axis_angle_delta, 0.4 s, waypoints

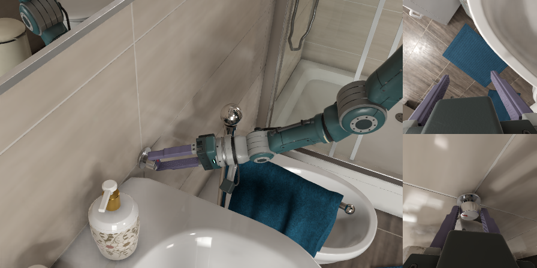R 429 -441 5, 90 -35 -26, -34 -19 -92, 42. L 397 295 121, 0 0 -100, 0 -100 0, 80. Camera 588 224 698, -27 -69 -67, -94 33 4

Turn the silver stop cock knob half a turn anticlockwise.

right position: 0.1 0.0 0.0; rotation: 0.58 0.77 0.28 0.2; gripper: 3.2
left position: 0.0 0.0 0.0
